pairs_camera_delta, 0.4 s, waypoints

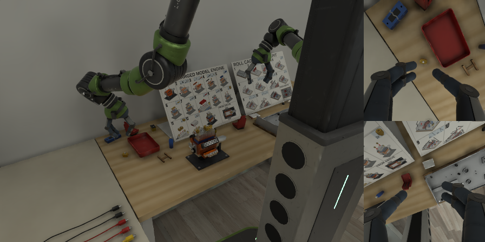R 367 -196 1149, 3 87 50, 98 -12 15, 65, tips 0 -42 145, 12 40 146, -12 40 146. L -246 50 984, 4 79 61, 100 0 -6, 29, tips 0 24 145, 12 -23 146, -12 -23 146. Base. Camera 1421, -3 -87 -50

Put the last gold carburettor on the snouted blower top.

R: position x=+2 y=+47 z=+28 grip=+1 thumb thumb_x=+0 thumb_y=+0 thumb_z=+0 index index_x=+0 index_y=+0 index_z=+0 middle middle_x=+0 middle_y=+0 middle_z=+0 | L: position x=+2 y=+53 z=+28 rotation rx=+0.4 ry=-0.2 rz=-0.2 grip=-1 thumb thumb_x=+0 thumb_y=+0 thumb_z=+0 index index_x=+0 index_y=+0 index_z=+0 middle middle_x=+0 middle_y=+0 middle_z=+0
